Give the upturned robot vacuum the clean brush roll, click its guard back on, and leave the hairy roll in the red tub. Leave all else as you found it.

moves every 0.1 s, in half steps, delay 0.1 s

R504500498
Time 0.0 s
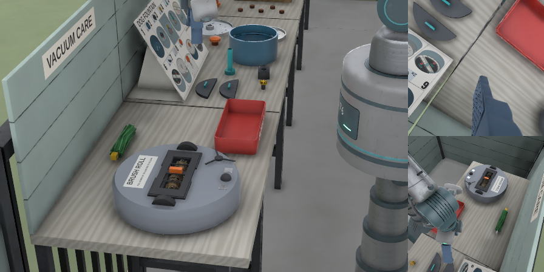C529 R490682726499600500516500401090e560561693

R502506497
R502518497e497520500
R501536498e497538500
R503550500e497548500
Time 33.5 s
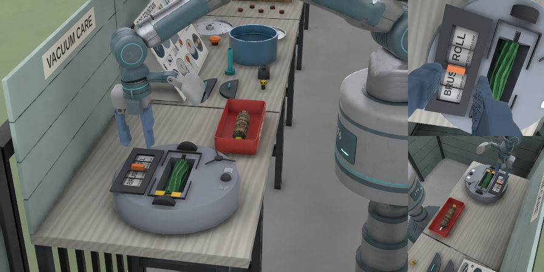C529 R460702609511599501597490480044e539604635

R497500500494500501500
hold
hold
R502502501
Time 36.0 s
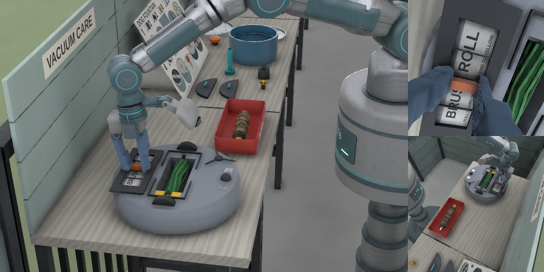C529 R457720609511599498597489481030e534616636

R518474499
R536478495
R560486493
R577492490
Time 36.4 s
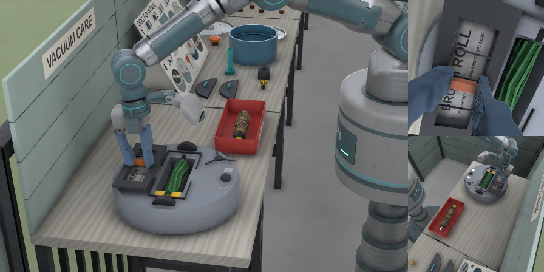C529 R461716609510599498598489481030e536610635

R581498488500498500500
R574500488
R555506494
R535508496
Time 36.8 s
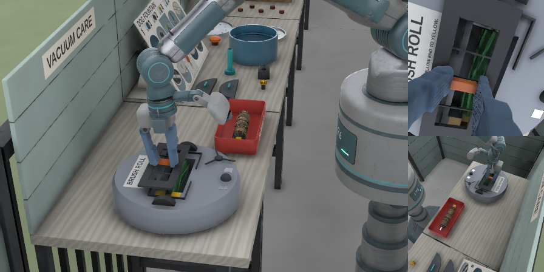C529 R477715606510600498598490481030e544596634

R518508499
hold
hold
hold
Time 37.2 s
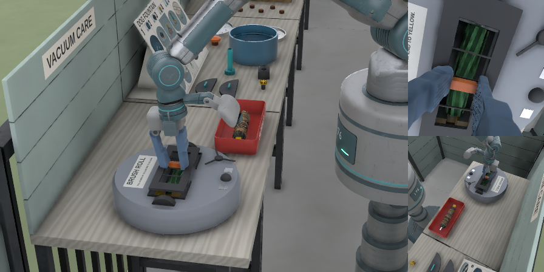C529 R481716605510599498598489481030e546595633

R499504504504500508500
R498508506509502514500
R499508504506502512500
R500508503502500504500
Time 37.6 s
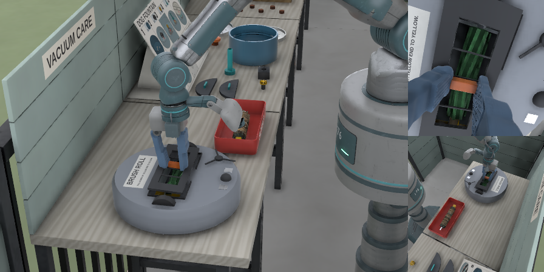C529 R481717606504600502598496480030e547593632

R500504497
R499502494
R501504496496500502500
R503506500493500502500
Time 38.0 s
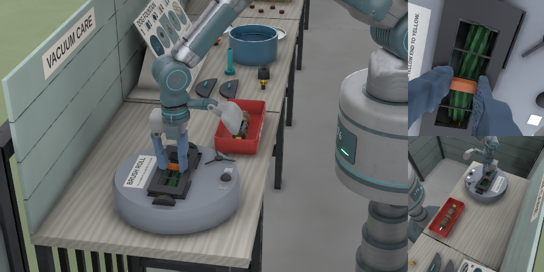C529 R480718605504600502598497480030e547594632

R507504500
R513502500498500499500
R510504500496500492500
R504506501495500486500
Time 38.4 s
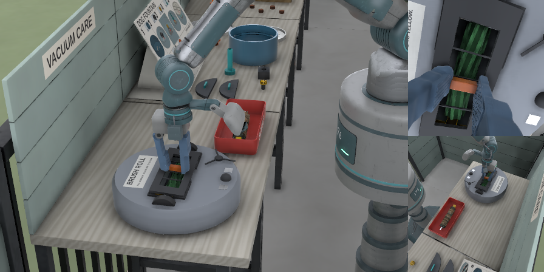C529 R482719605504600499598496481030e548593632

R502506504497500488500
R501506506
R500510503
R500516503
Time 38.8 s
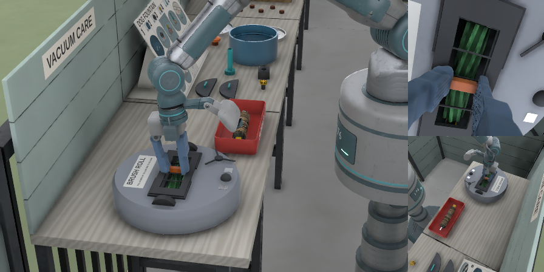C529 R481720605510599497598489481030e545596633

R500520503
R500526503
R500532503
R500534503
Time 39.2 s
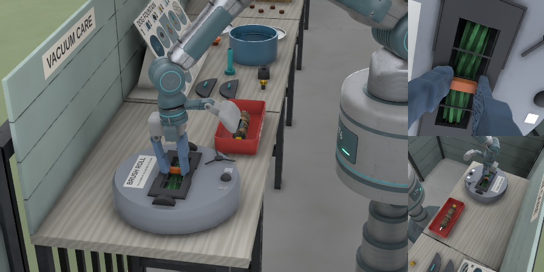C529 R481720605510599497598490481030e544597633

hold
R500532503
R502522504
R502512504
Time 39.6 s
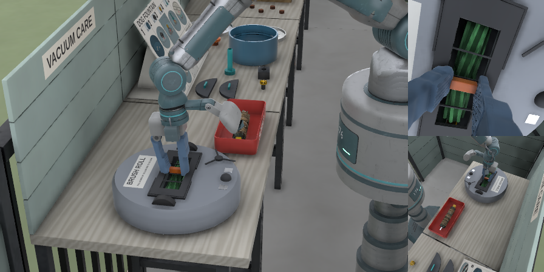C529 R481720605509600497598491481030e544597633

R502502504
R502494504
hold
hold
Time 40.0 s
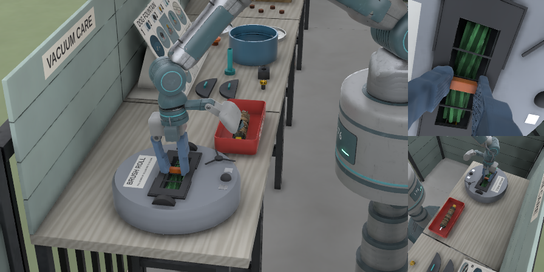C529 R481720605509600497598490481030e545596633

R503498502500500500500
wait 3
R503498502500500500513
hold
hold
